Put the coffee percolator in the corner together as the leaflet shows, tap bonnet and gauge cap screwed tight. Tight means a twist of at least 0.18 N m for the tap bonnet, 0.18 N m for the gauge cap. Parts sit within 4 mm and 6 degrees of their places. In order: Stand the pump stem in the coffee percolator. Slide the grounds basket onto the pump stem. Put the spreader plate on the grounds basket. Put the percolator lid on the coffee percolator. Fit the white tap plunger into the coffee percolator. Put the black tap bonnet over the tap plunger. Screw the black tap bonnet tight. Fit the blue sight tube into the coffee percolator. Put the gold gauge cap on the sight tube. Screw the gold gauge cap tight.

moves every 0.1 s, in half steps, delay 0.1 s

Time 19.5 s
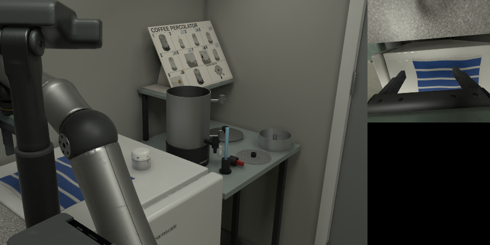C520 R400609478500600500424500565110e460566413

hold
R500496500
R500484500e500484500
R500468500e500466500
R500456500e500458500
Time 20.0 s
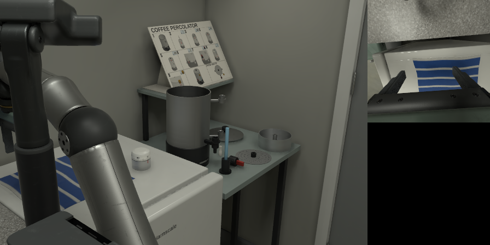C520 R400607478500600500424500565110e460565413

R500450500e498460502
R500452500e498462502
R500460500e500462500
R500464500e500460500
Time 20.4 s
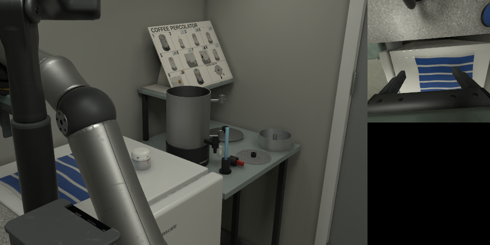C520 R400596478500600500424500565110e460556413

R500462500e500460500
R500462500e500460500
R500460500e500460500
R500462500e500460500
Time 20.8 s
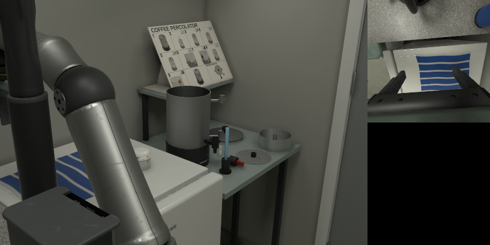C520 R400587478500600500424500565110e460547413

R500472500e502458498
R500488500e502474498
hold
hold
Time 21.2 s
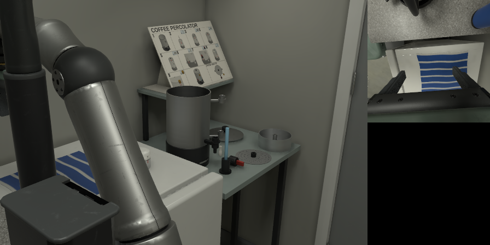C520 R400583478500600500424500565110e460539413

hold
hold
hold
B502500500
B507500500
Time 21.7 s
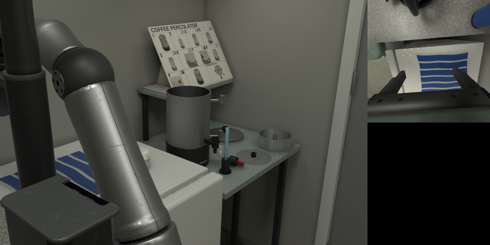C520 R400582478500600500424500565110e460540413

B512500500
B518500499
B523500499
B529500500
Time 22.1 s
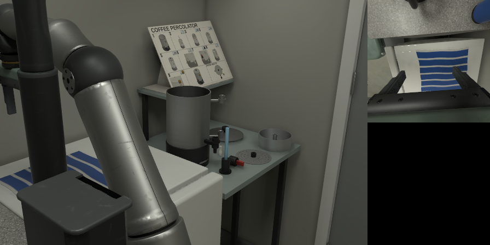C520 R404582483500600500424500565110e463540417

B534499500
B538499499
B543500499
B547500499
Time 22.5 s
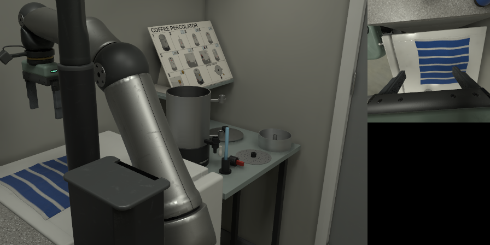C520 R415582495500600500424500565110e473540428

B551500499
B555500498
B558500498
B561500499
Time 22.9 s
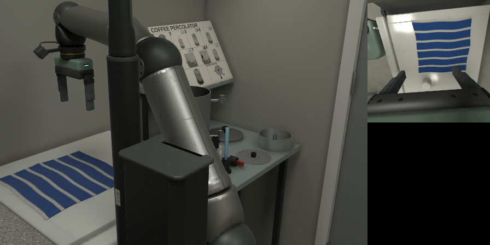C520 R430582514500600500424500565110e488540445

B564500499
B566500498
B569500498
B570500499
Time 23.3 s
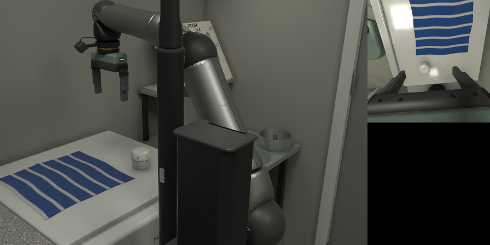C520 R450582536500600500425500566110e507540467

B571500499
B571501498
B572501498
B572500498
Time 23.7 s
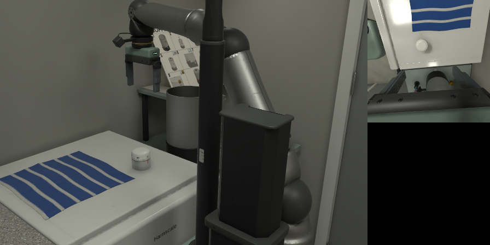C520 R471582561500600500425500566110e528540491

B571501499
B570501499
B569500498
B567501498
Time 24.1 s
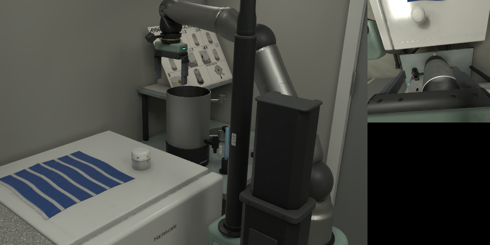C520 R493583585500600500425500566110e549540516

B565502499
B563501499
B560500498
B556501498
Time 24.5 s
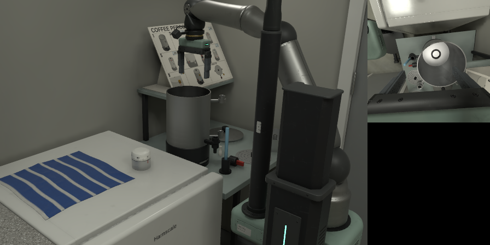C520 R512582608500600500425500567110e568540538

B552502499
B548501499
B544500499
B540501499
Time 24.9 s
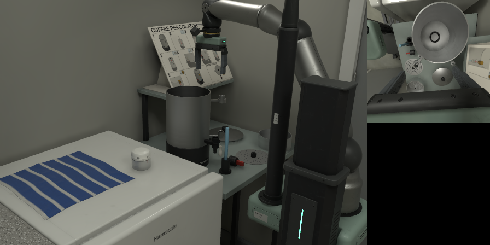C520 R528582625500600500426500567110e584540556

B535501499
B530501500
B524501500
B519500499
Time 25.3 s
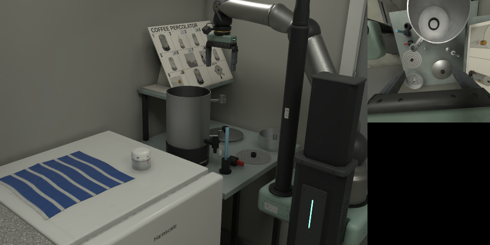C520 R537582637500600500426500567110e595540568

B514500499
B509500500
hold
hold
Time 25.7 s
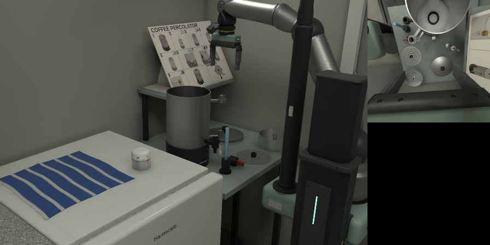C520 R541582641500600500426500567110e599540573

hold
hold
hold
R497512507504484497460
R492526515509466493460
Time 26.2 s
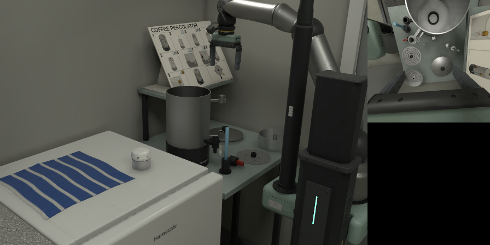C520 R541582641500600500426500567110e599540573

R485540522513454492460
R482548529517446492460
R480550531519444493466
R476548532518444496500
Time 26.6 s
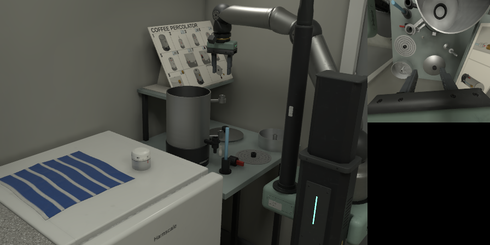C520 R538591646504599510408500539036e597541574

R478544531518444497500
R478542529520444499500
R480536527520444501500
R477536525519444503500
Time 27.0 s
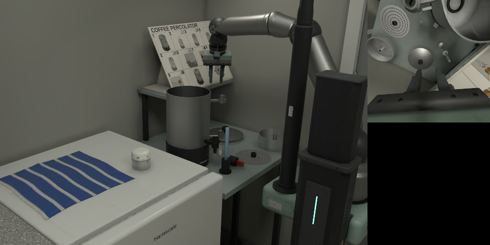C520 R533601653499597525400500496031e598540574

R475538524519444505500
R473538520517444508500
R465540513516444510500
R459542508516446512500
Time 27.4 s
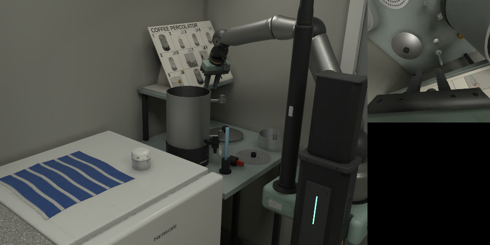C520 R527609658482592534411500454031e602539575

R460540506514454510500
R466536505507466509500
R480520503503482506500
hold
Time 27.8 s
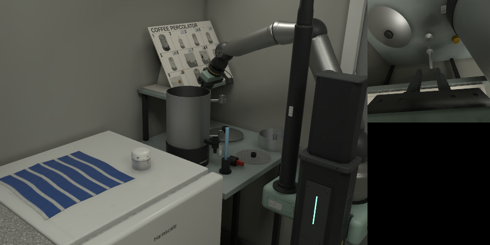C520 R519618659463587533433500426031e604541581

R500500498
hold
hold
hold
R491520507
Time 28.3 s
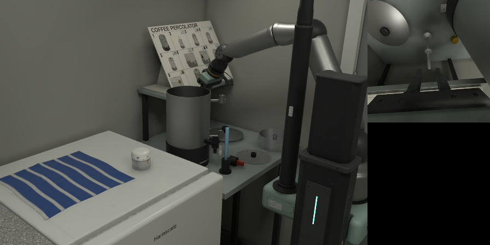C520 R518619659462586533435500424031e604542582

R484538512
R480544515
R482540513
R484538514
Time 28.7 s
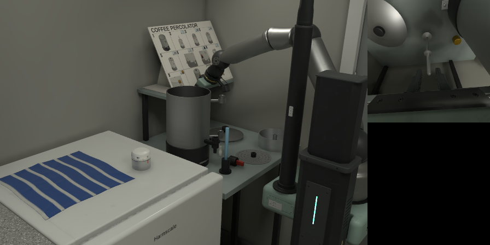C520 R515627662462587533434500425031e601545585

R488532512
R493518507
R496504503
hold
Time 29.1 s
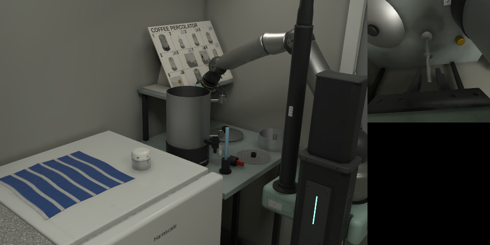C520 R512632664462586533434500424031e598549589

R500500498500500500469
hold
R500500500
hold
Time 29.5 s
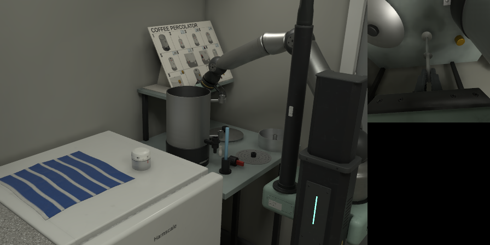C520 R512632664462586533434500424009e598549589

R502498500
R505488495
R511476490
R512472488
R511474490
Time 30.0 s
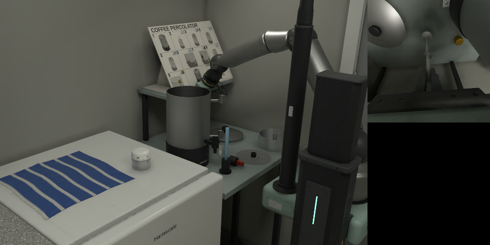C520 R514629663462586533434500425009e599547587

R507486495
hold
hold
R500500500
R502496498500498500500
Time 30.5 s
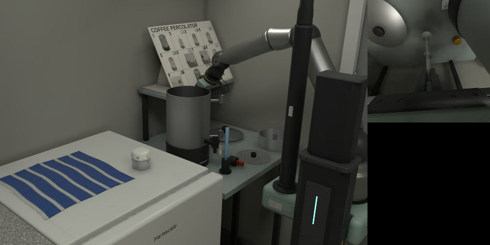C520 R515626662462586533434500424009e601545585

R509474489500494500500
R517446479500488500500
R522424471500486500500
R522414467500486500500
